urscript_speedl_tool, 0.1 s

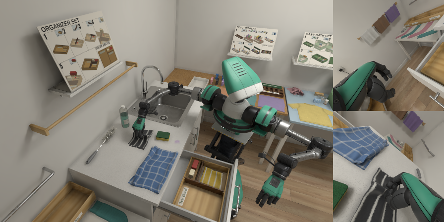R -174 988 1042, 1 100 0, -39 1 -92, 1, tips 17 43 121, 23 58 124, 6 59 123, -10 43 56, -22 42 51. L 458 881 494, -12 98 -13, 66 17 73, 29, tips 15 -25 124, 24 -69 125, 6 -70 125, -10 -40 66, -21 -39 60. Base. Camera 1164, 1 59 81, 100 -1 0

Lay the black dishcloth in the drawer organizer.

speedl(in_tool([0.005, -0.002, -0.088, 0.00, 0.00, -0.04]), a=5) # right
rq_move(255) # right
set_thumb([0.000, 0.000, 0.000]) # right
set_index([0.000, 0.000, 0.000]) # right
set_middle([0.000, 0.000, 0.000]) # right
set_ring([0.000, 0.000, 0.000]) # right
set_little([0.000, 0.000, 0.000]) # right
speedl(in_tool([0.000, 0.000, 0.000, 0.00, 0.00, 0.00]), a=5) # left
rq_move(177) # left
set_thumb([0.000, 0.000, 0.000]) # left
set_index([0.000, 0.000, 0.000]) # left
set_middle([0.000, 0.000, 0.000]) # left
set_ring([0.000, 0.000, 0.000]) # left
set_little([0.000, 0.000, 0.000]) # left
set_base([0.000, 0.000, 0.00])
